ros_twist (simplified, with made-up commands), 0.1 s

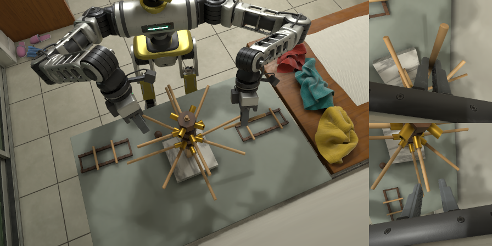R 520 -68 401, 30 24 -92, 87 32 36, 30. L 497 243 279, 48 -2 -88, 87 -12 48, 9. Base. Camera 810 37 1005, -42 2 -91, 12 99 -4

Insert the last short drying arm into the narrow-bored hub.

right_twist: {linear: {x: 0.000, y: 0.000, z: 0.000}, angular: {x: 0.00, y: 0.00, z: 0.00}}
right_gripper: {position: 0.030}
left_twist: {linear: {x: -0.092, y: -0.118, z: 0.106}, angular: {x: -0.32, y: -0.68, z: 0.29}}
left_gripper: {position: 0.000}
cmd_vel: {linear: {x: 0.000, y: 0.000}, angular: {z: 0.00}}
